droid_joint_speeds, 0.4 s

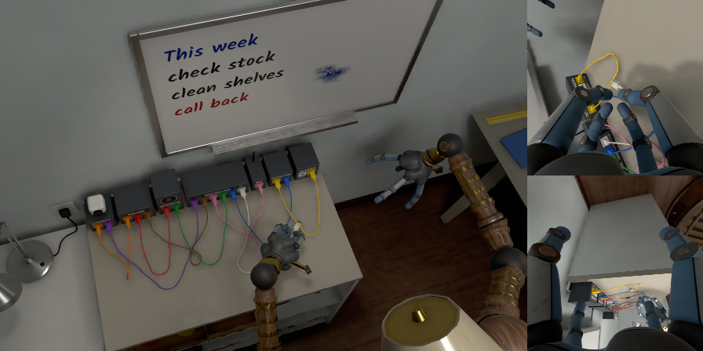R joints 60 57 -68 77 81 -91 -115, 744 -405 94, 9 49 -86, -59 73 36, 195, tips 0 -110 179, 109 0 179, 0 109 179, -109 0 179. L joints -63 0 52 119 26 -74 15, 659 5 59, 57 -55 -61, -80 -21 -56, 20, tips 0 20 179, 20 0 179, 0 -20 179, -19 0 178. Torso joints 297. Base. Camera 67 357 1755, 44 -17 -88, -29 -96 4

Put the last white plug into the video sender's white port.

[0.00, 0.00, 0.00, 0.00, 0.00, 0.00, 0.00, 0.00, 0.000, 0.000, 0.000, 0.000, 0.000, 0.000, 0.000, 0.000, 0.000, 0.000, 0.000, 0.000, 0.00, 0.04, -0.01, -0.08, -0.03, 0.04, -0.03, 0.90, 0.000, 0.000, 0.000, 0.000, 0.000, 0.000, 0.000, 0.000, 0.000, 0.000, 0.000, 0.000, 0.000, 0.000, 0.000, 0.000]
